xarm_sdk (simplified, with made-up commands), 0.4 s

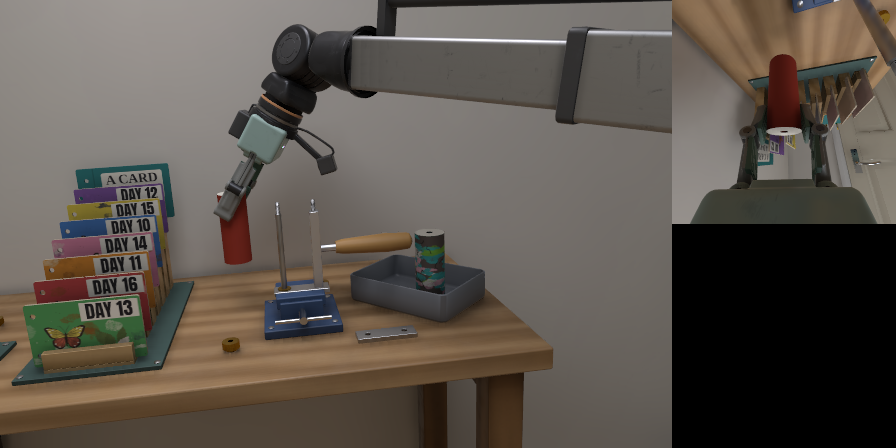R 785 705 151, 11 53 -84, -98 20 0, 39. Camera 10 642 299, 97 -11 -24, -12 -99 -6
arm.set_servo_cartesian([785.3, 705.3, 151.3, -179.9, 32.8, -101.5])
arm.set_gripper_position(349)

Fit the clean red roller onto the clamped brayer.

arm.set_servo_cartesian([753.3, 679.6, 251.1, -179.9, 32.7, -107.9])
arm.set_gripper_position(3)
